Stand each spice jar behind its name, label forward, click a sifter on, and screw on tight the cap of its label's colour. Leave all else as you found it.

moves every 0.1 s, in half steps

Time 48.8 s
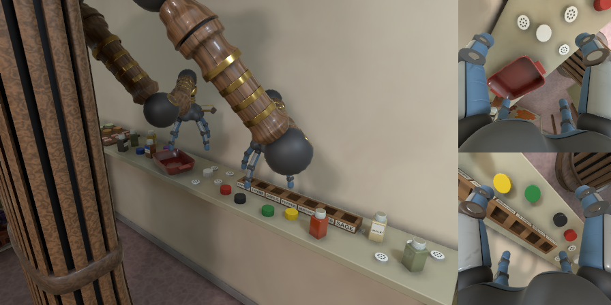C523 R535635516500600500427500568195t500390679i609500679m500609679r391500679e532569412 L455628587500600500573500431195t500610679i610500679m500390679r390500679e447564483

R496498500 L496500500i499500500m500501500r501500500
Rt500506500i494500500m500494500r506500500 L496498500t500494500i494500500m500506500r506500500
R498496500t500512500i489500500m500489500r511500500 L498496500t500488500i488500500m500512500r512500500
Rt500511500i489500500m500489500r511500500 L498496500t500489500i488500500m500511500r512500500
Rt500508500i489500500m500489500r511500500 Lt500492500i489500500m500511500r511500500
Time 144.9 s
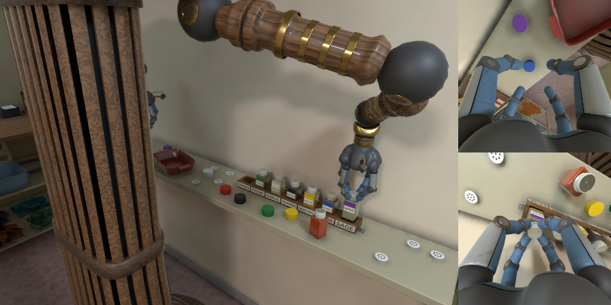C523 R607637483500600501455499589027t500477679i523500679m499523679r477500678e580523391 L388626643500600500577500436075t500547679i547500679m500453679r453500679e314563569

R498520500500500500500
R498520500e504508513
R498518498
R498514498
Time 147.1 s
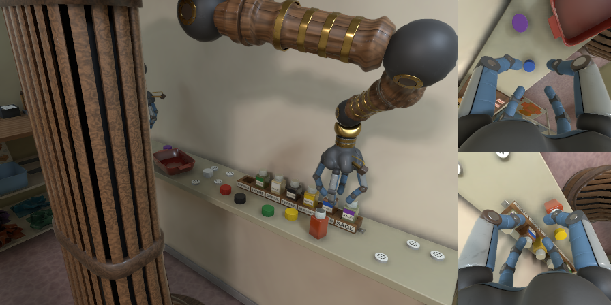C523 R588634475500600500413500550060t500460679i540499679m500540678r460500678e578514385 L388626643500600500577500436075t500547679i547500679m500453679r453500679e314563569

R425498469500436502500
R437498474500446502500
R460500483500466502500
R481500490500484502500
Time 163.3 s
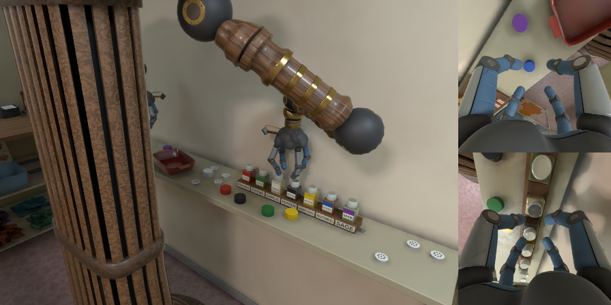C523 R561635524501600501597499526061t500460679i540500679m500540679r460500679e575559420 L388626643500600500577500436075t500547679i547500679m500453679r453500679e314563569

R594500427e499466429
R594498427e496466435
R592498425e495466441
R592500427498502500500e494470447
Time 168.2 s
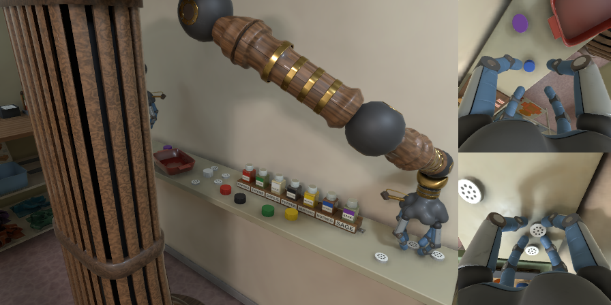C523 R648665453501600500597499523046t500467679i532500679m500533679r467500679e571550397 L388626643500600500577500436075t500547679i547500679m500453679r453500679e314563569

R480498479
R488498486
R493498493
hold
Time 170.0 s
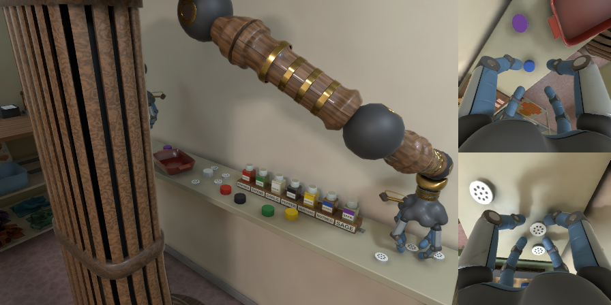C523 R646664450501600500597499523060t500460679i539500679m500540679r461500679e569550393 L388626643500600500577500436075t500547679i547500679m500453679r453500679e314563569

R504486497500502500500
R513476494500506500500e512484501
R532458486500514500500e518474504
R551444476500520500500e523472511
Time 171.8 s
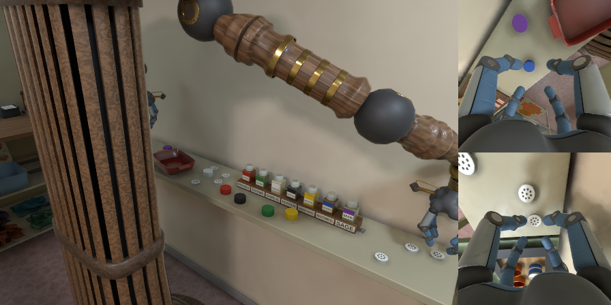C523 R662654443500600500600500502051t500465679i536500679m500536679r464500679e575544399 L388626643500600500577500436075t500547679i547500679m500453679r453500679e314563569

R498522500t500503499i497500499m500496499r503500499
R496526501t500508497i488500496m500488495r512500496
R496528501t500502499i497500499m500497499r502500499
R498528500t500505498i493500497m500492497r507500497
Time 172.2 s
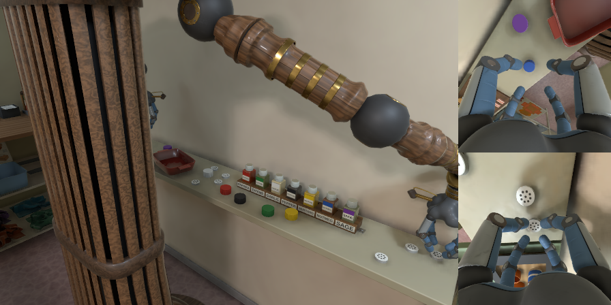C523 R662661443500600500600500502039t500470677i529500677m500528677r470500677e575548403 L388626643500600500577500436075t500547679i547500679m500453679r453500679e314563569

R498524498t500496501i504500502m500505502r496500502
R496518500
R496512501t500496502
R498504500
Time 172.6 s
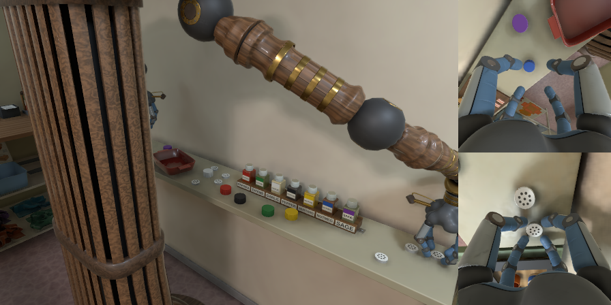C523 R662665443500600500600500502046t500467679i532500679m500532678r467500678e575550405 L388626643500600500577500436075t500547679i547500679m500453679r453500679e314563569

hold
hold
hold
R493498495e501494494
R485498488
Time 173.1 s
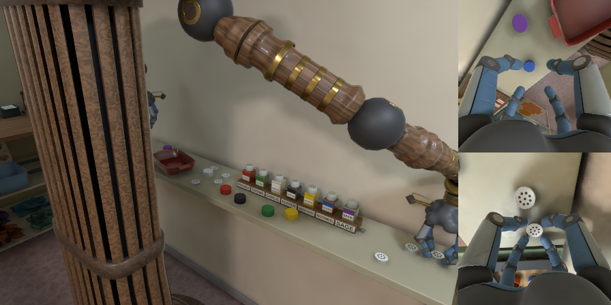C523 R662665442500600500600500502046t500467679i533500679m500533678r467500679e575550404 L388626643500600500577500436075t500547679i547500679m500453679r453500679e314563569

R473496474
R458498463
R453498456
R455498458e468498448
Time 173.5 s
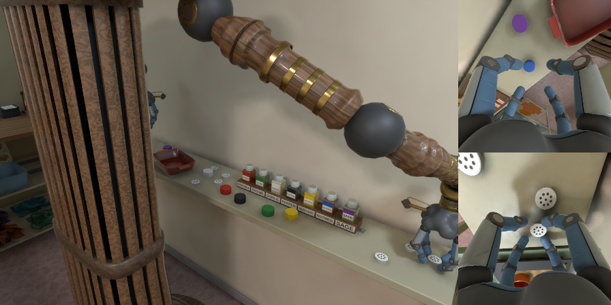C523 R654665435501600500600499502046t500467679i533500679m500533678r467500679e569550393 L388626643500600500577500436075t500547679i547500679m500453679r453500679e314563569

R467498472
R482498486
hold
hold
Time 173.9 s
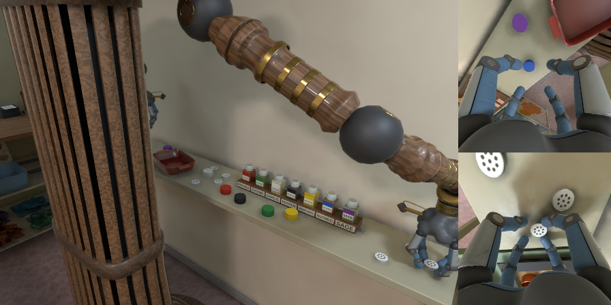C523 R649665431500600500600500502046t500467679i533500679m500533678r467500679e565550388 L388626643500600500577500436075t500547679i547500679m500453679r453500679e314563569

R498498500
hold
Rt500497500i503500500m500503500r497500500
R498496498t500493500i507500500m500507500r493500500
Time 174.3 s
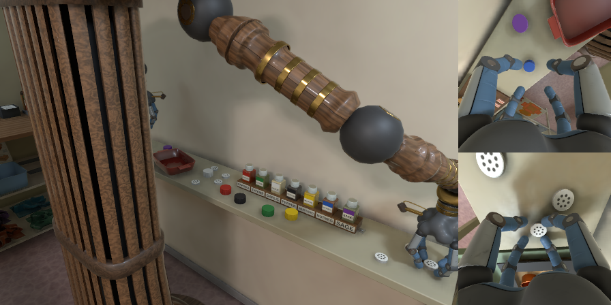C523 R649665431500600500600500502048t500466679i533500679m500533678r466500679e565550388 L388626643500600500577500436075t500547679i547500679m500453679r453500679e314563569

hold
R498494500
R498492500
R502486502i501500500
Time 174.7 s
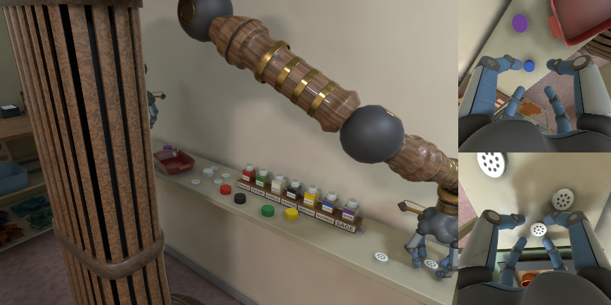C523 R649664431500600500600500502060t500460679i539500679m500539678r460500679e565550387 L388626643500600500577500436075t500547679i547500679m500453679r453500679e314563569

R507478505
R516462514
R524450519
R520458517
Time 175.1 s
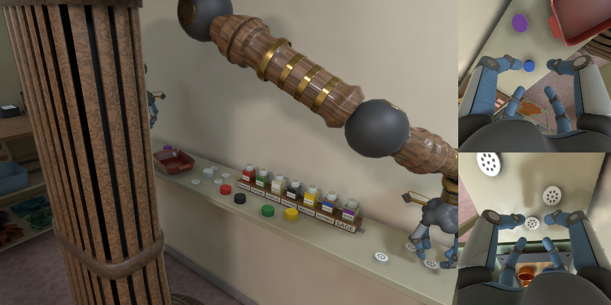C523 R653656434500600500600500502060t500460679i540500679m500539679r460500679e568546388 L388626643500600500577500436075t500547679i547500679m500453679r453500679e314563569

R509474509
R502488502
hold
hold
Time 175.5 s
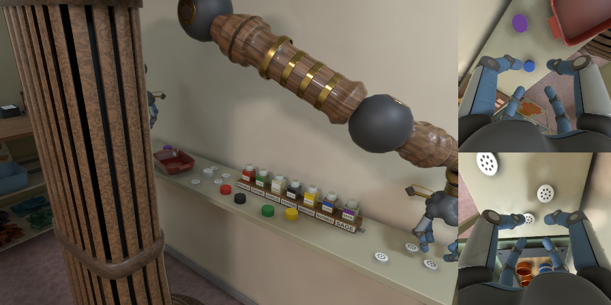C523 R655653435500600500600500502060t500460679i540500679m500540679r460500679e569545389 L388626643500600500577500436075t500547679i547500679m500453679r453500679e314563569

hold
Ri501500500m500501500r499500501
Rt500490503i515500504m500510503r485500504
R498496500t500469506i548500506m500533506r452500506
Rt500446503i579500494m500554503r421500493e504492500
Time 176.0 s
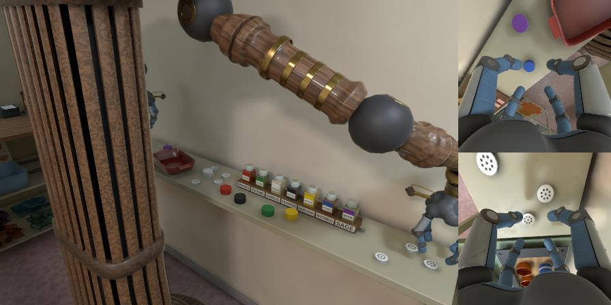C523 R655653435500600500600500502086t500447683i559500684m500552682r441500684e569545389 L388626643500600500577500436075t500547679i547500679m500453679r453500679e314563569

Rt500447497i583500477m500557497r417500477
Rt500466494i556500475m500539494r444500475
Rt500481495
Ri512500491m500506498r488500491
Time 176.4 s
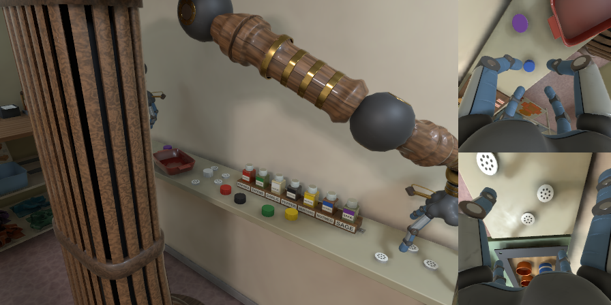C523 R655653435500600500600500502195t500392680i640500662m500608680r360500662e569544389 L388626643500600500577500436075t500547679i547500679m500453679r453500679e314563569

hold
Rt500501500
Rt500508501m500498500
R500498500500498500500t500514500m500492499
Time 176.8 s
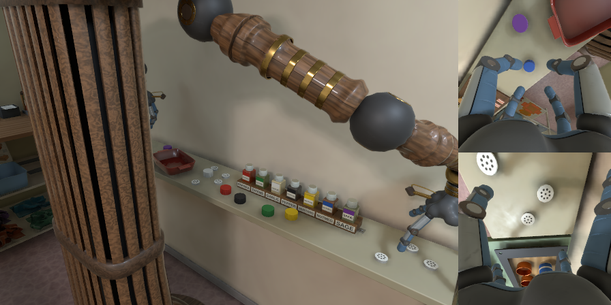C523 R655653435500600500600500502195t500391679i646500658m500609679r354500657e569544389 L388626643500600500577500436075t500547679i547500679m500453679r453500679e314563569

R500496500t500512500m500489500
R496484498500502500500t500508499m500489499
R491470495500508500500t500506500m500489500
R485456490500514498500t500505500m500489500
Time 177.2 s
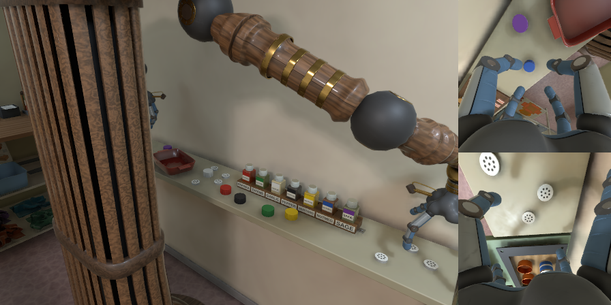C523 R654650435500600500600500500169t500406679i646500658m500594679r354500657e569543387 L388626643500600500577500436075t500547679i547500679m500453679r453500679e314563569

R483450488500518500500t500505500m500488500
R484446486500520500500t500506500m500488500e493476473
R483448488500520500500t500507500m500488500
R485456490502516500500t500508500m500488500
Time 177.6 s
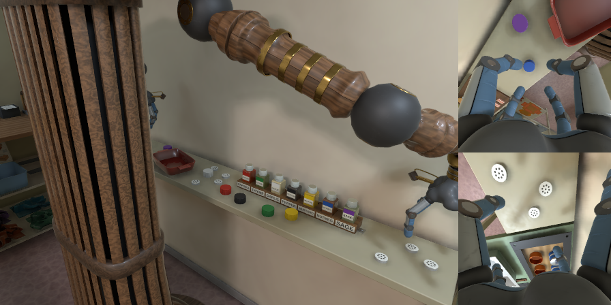C523 R651639432501600500599499485147t500413679i646500658m500580679r354500657e566538379 L388626643500600500577500436075t500547679i547500679m500453679r453500679e314563569

R491464493502512502500t500508500m500488500
R494480497500504502500t500508500m500488500
R500494502t500508500m500488500
R500500500500498500500t500508500m500488500
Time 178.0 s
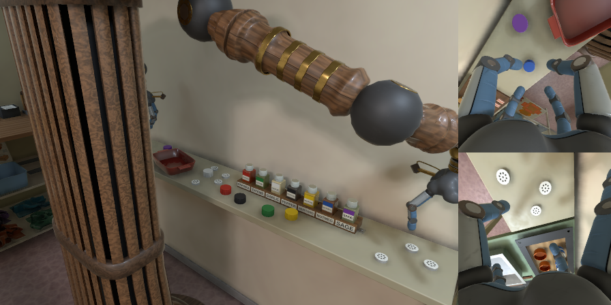C523 R650634432500600500598500480121t500424679i646500658m500565679r354500657e565537378 L388626643500600500577500436075t500547679i547500679m500453679r453500679e314563569

Rt500508500m500488500
Rt500511500m500488500
Rt500512500m500488499
Rt500512500m500488494
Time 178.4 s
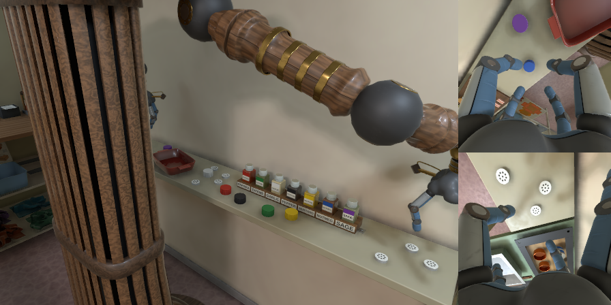C523 R650634431500600500598500481094t500437679i646500658m500550679r354500657e565537378 L388626643500600500577500436075t500547679i547500679m500453679r453500679e314563569

Rt500512500m500488490
Rt500512500m500489488
Rt500513496m500495493
Rt500513491m500496494
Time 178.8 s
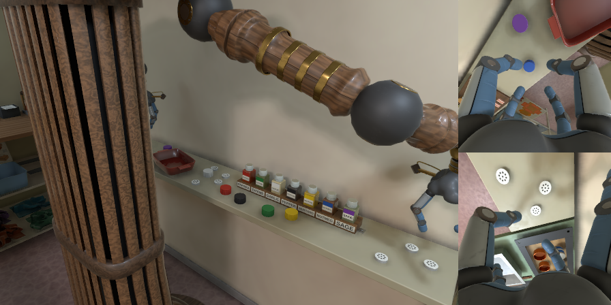C523 R650635432500600500598500481063t500453678i646500658m500536666r354500657e565537378 L388626643500600500577500436075t500547679i547500679m500453679r453500679e314563569

Rt500511489
Rt500507492
Rt500504494
Rt500502496
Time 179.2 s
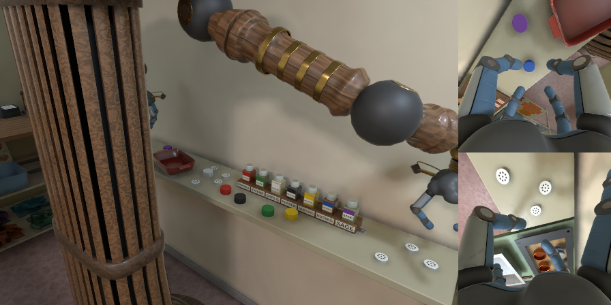C523 R650634432500600500598500481049t500465666i646500658m500534663r354500657e565537378 L388626643500600500577500436075t500547679i547500679m500453679r453500679e314563569

Rt500502498m500498499
Rt500502501i497500503m500493496r503500502
Rt500499500i500500499m500501500r501500500
R498502500t500499499i501500499m500502501r499500499
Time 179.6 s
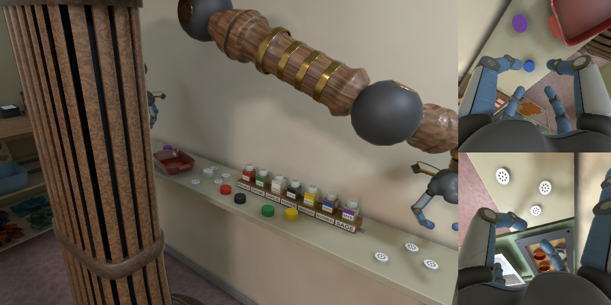C523 R650635432500600500598500481044t500467665i644500659m500530661r356500659e565537378 L388626643500600500577500436075t500547679i547500679m500453679r453500679e314563569

R498508500t500500498i502500498
R498528500
R498556500e504524519
R498574500e503532525
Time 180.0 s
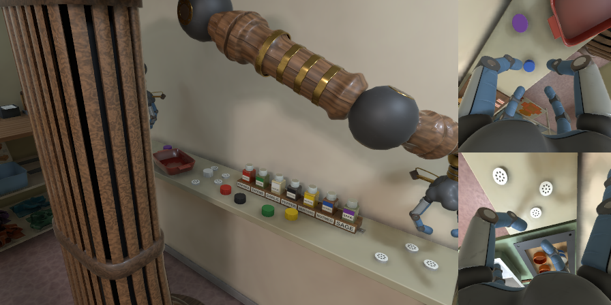C523 R650642432500600500598500481047t500467663i646500657m500533662r354500657e565540380 L388626643500600500577500436075t500547679i547500679m500453679r453500679e314563569

R498578500e501538528
R496564500e501530524
R496538500
R498514500
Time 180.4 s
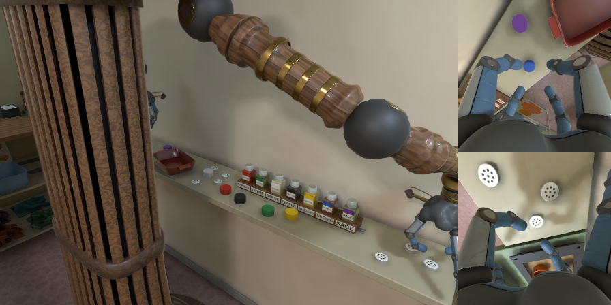C523 R650656432500600500598500481047t500467663i646500657m500533662r354500657e565546385 L388626643500600500577500436075t500547679i547500679m500453679r453500679e314563569

hold
hold
hold
hold
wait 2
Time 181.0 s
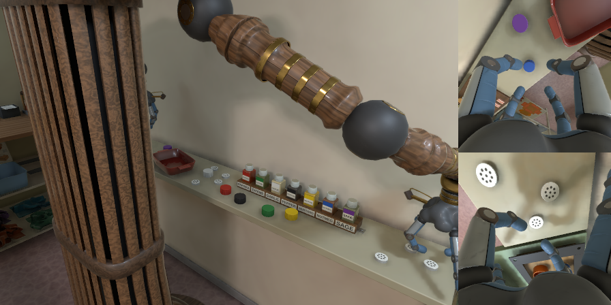C523 R650656432500600500598500481047t500467663i646500657m500533662r354500657e565547385 L388626643500600500577500436075t500547679i547500679m500453679r453500679e314563569

hold
R500506500
R500516502
R501528506
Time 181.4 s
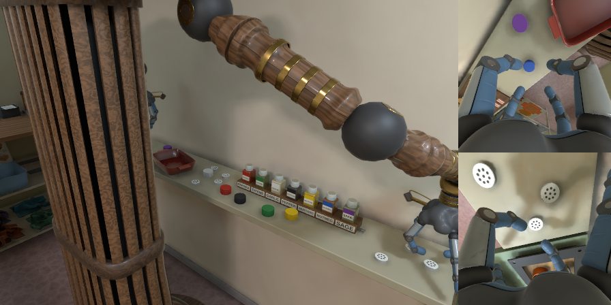C523 R651659432500600500598500481047t500467663i646500657m500533662r354500657e565548386 L388626643500600500577500436075t500547679i547500679m500453679r453500679e314563569

R501536504
R500540502
R498540500
R498530498
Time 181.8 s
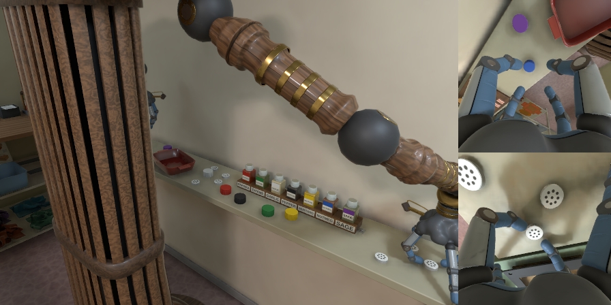C523 R651668433500600500598500481047t500467663i646500657m500533662r354500657e566553391 L388626643500600500577500436075t500547679i547500679m500453679r453500679e314563569

R498520500
hold
Rm500501501
Rt500499501
R498502498
Rt500501501m500498501
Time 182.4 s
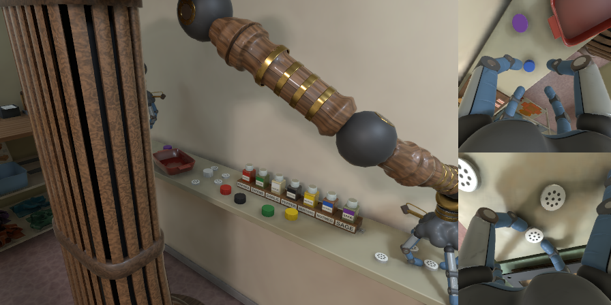C523 R651670433500600500598500481046t500467662i646500657m500533662r354500657e566554393 L388626643500600500577500436075t500547679i547500679m500453679r453500679e314563569

R498500498t500507501m500493501
R498498500t500511501m500489501
Rt500511500m500489500
Rt500500499i499500501m500498498r501500501
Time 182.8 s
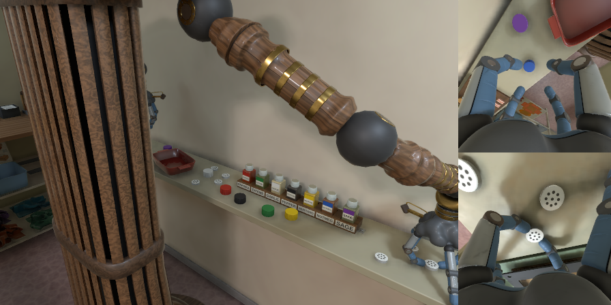C523 R651669433501600500598499481032t500475664i646500657m500527665r354500657e566554393 L388626643500600500577500436075t500547679i547500679m500453679r453500679e314563569

Rt500501496i493500506m501496495r507500506
Rm500495495
R498498498t500504498i492500506m500494497r508500506
Ri492500506r508500506
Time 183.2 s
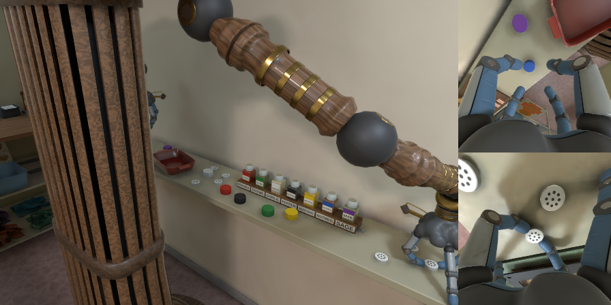C523 R651670433500600500598500481033t500474662i638500664m500526662r361500663e566554393 L388626643500600500577500436075t500547679i547500679m500453679r453500679e314563569

Ri492500506r508500506
Ri492500506r508500506
Ri492500505r508500505
R498496500i492500505r508500505
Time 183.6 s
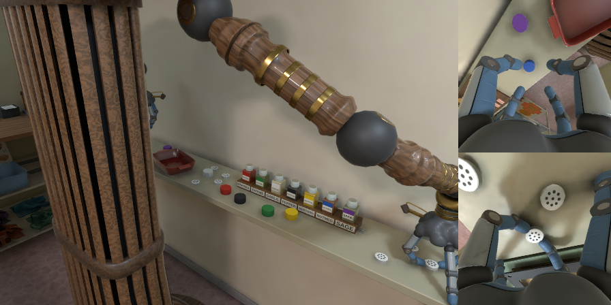C523 R651669433501600500598499481033t500474663i634500667m500527663r365500666e566554392 L388626643500600500577500436075t500547679i547500679m500453679r453500679e314563569

R498488500i492500505r508500505e505488495
R496466501500498500500i492500505r508500505
R491444507500494500500i492500505r508500505
R477428523500480500500i491500505r508500505
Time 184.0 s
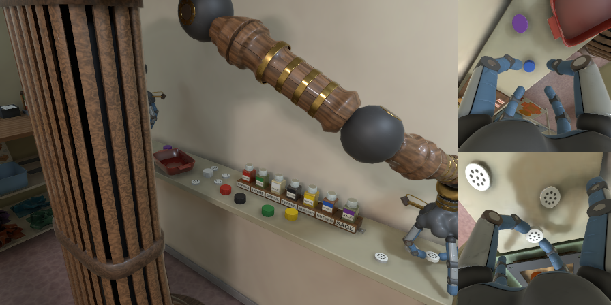C523 R650660434501600500599499485033t500474663i624500673m500527663r375500673e566550388 L388626643500600500577500436075t500547679i547500679m500453679r453500679e314563569

R459420541500466500500i492500504r509500504e498460464
R444418560500452500500e504454468
R432422574502440502500i496500502r504500502e507456477
R425430583502434502500e512460487
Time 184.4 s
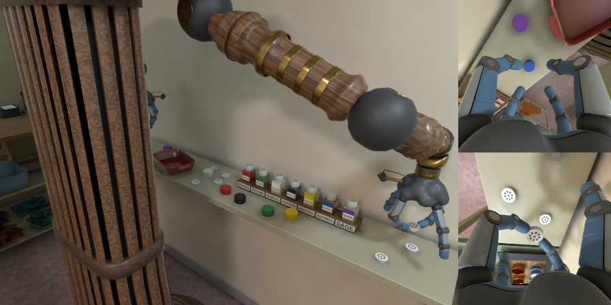C523 R637643448502600500597498525033t500474663i617500677m500527663r383500676e565540380 L388626643500600500577500436075t500547679i547500679m500453679r453500679e314563569

R423440585500434502500e516464498
R423460583500432502500e523472511
R423482583500432504500e526482521
R425494583502434502500e527490529
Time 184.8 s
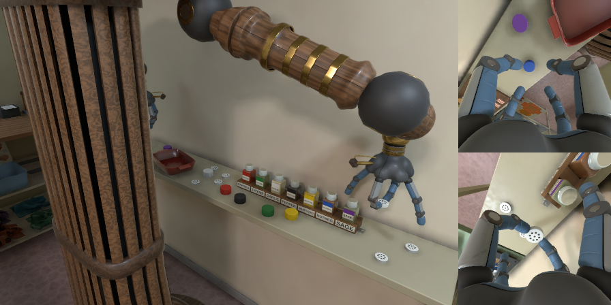C523 R621636467501600500572499570033t500474663i616500677m500526663r383500677e569534381 L388626643500600500577500436075t500547679i547500679m500453679r453500679e314563569

R427502582502436502500e528494536
R437508569500444502500e526500537
R449512554500456502500e522502535
R468510534502472502500
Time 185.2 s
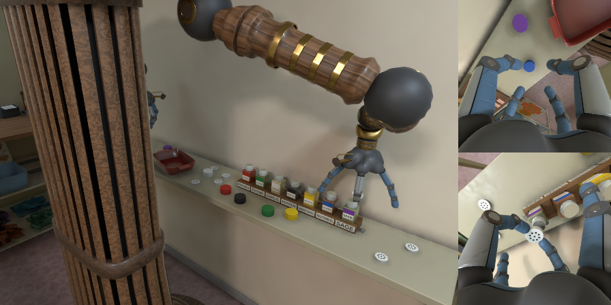C523 R608638482500600500539500592033t500474663i616500677m500527663r383500677e574533388 L388626643500600500577500436075t500547679i547500679m500453679r453500679e314562569

R482506514502486500500
R492502503
hold
hold
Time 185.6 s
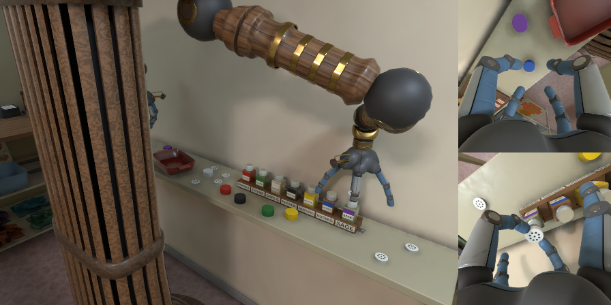C523 R607639483500600501536499593033t500474663i616500677m500526663r383500677e575533389 L388626643500600500577500436075t500547679i547500679m500453679r453500679e314562569

hold
R500498500
hold
hold
R500498498
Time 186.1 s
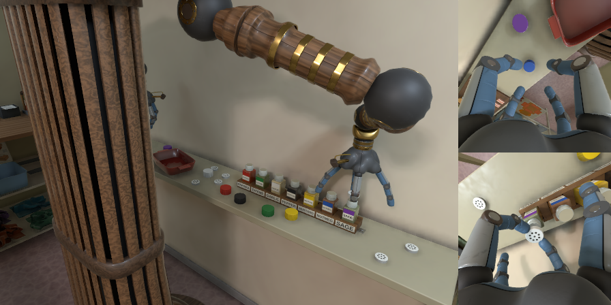C523 R607639483500600501536499593033t500474663i616500677m500526663r383500677e575534389 L388626643500600500577500436075t500547679i547500679m500453679r453500679e314562569

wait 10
R498500498
hold
hold
hold
R496502500
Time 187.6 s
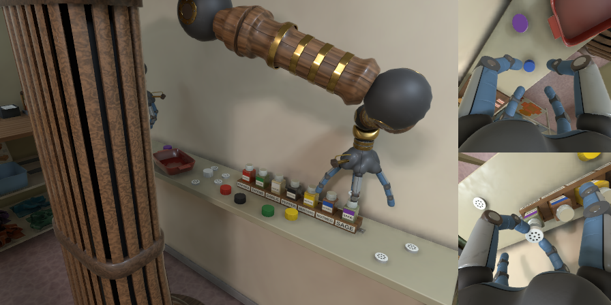C523 R607639483500600501536499593033t500474663i616500677m500526663r383500677e575534389 L388626643500600500577500436075t500547679i547500679m500453679r453500679e314562569

R496506498
R498510498
R498514498
R498518498
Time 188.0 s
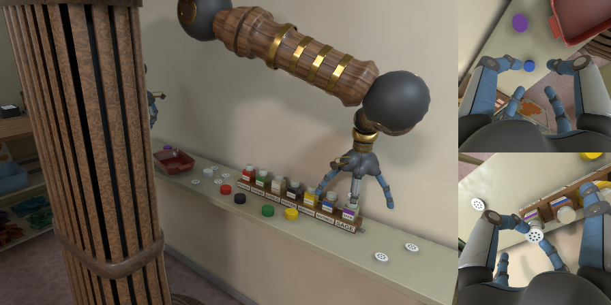C523 R607641483500600501536499593033t500474663i616500677m500526663r383500677e574535390 L388626643500600500577500436075t500547679i547500679m500453679r453500679e314562569

R498516498
R498512500
R498508500
hold
